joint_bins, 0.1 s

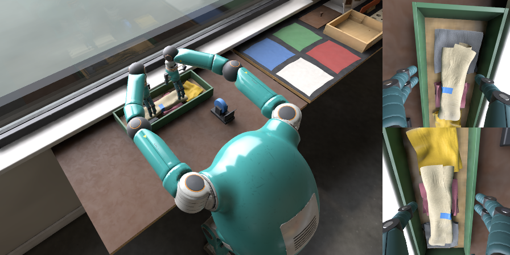R joints 116 35 -70 47 -91 94 38, 667 -105 124, 1 0 -100, -100 1 -1, 112, tips 0 -65 145, 12 64 147, -12 63 147. L joints 115 29 -63 43 -99 97 37, 667 74 124, 1 0 -100, 100 -1 1, 111, tips 0 65 146, 12 -64 147, -12 -63 147. Torso joints 377. Base. Camera -185 440 1119, 48 -37 -80, -63 -78 -2

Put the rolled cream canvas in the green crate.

126 137 130 149 130 130 139 233 128 128 128 128 128 128 128 129 128 124 138 130 152 130 131 141 232 128 129 128 128 128 128 128 127 128 128 128 128 128
